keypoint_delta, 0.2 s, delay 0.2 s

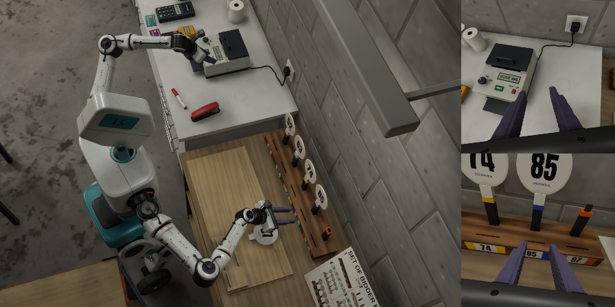R 336 1941 757, 81 54 24, 29 0 -96, 42. L -25 1699 1416, 48 79 38, 62 0 -78, 44. Base. Camera 2058, 4 88 48, 100 -4 0

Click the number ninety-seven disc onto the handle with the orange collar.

R453491476416582476417582476 L500500500 B500500500
